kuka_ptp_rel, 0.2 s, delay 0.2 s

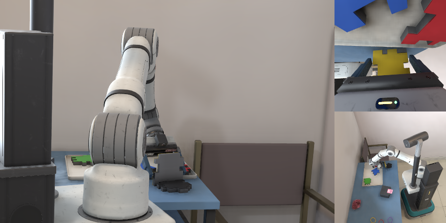R joints -62 57 80 -22 88 159, 369 394 817, 2 -75 -66, 100 4 -1, 105. Torso joints 447. Base. Camera -352 -1114 1278, 42 89 -16, 91 -42 5

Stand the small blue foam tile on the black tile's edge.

PTP_REL {A1 -0.31, A2 -0.79, A3 -1.40, A4 1.05, A5 0.19, A6 -4.40}
GRIP(110.0)
